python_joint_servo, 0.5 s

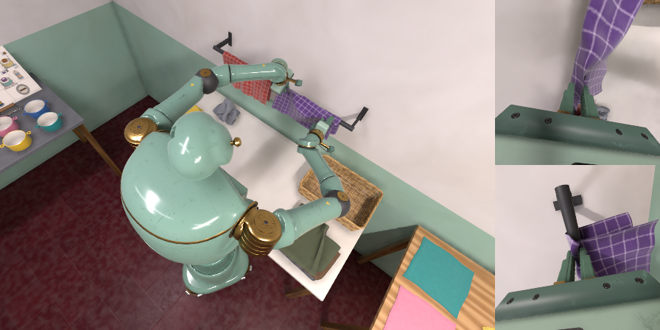R joints 72 29 -90 83 -2 -64 28, 691 -153 462, 100 0 -6, -6 -1 -100, 11. L joints 95 10 -95 49 92 -74 -24, 702 111 478, 58 0 -82, -82 0 -58, 13. Torso joints 528. Base. Camera -155 -302 1288, 42 29 -86, 64 -77 6
right.servo_j([1.260, 0.508, -1.565, 1.444, -0.029, -1.124, 0.490])
right.gripper.move(0.011)
left.servo_j([1.663, 0.180, -1.661, 0.863, 1.612, -1.293, -0.419])
left.gripper.move(0.013)
torso.move(0.528)
base.move(0.000, 0.000, 0.000)

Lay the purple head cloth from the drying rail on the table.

right.servo_j([1.254, 0.515, -1.562, 1.461, -0.027, -1.134, 0.489])
right.gripper.move(0.003)
left.servo_j([1.667, 0.189, -1.662, 0.883, 1.607, -1.293, -0.404])
left.gripper.move(0.008)
